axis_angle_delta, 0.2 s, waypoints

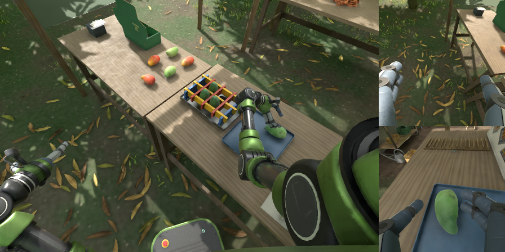R 489 -595 107, -58 -57 -58, -70 71 0, 62, tips 0 -40 146, 12 39 147, -12 39 147. L 471 385 298, 77 28 -57, 34 -94 0, 126, tips 0 75 145, 12 -74 147, -12 -74 147. Base. Head -16 57. Camera 101 -20 862, 53 -15 -84, -27 -96 0

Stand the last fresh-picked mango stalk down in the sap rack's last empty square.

right position: 0.0 0.3 -0.7; rotation: -0.21 0.11 -0.97 1.0; gripper: 6.7; thumb: 0.0 -0.3 0.0; index: 0.0 0.2 0.0; middle: 0.0 0.3 0.0
left position: 0.0 0.0 0.0
base: 0.0 0.0 0.0
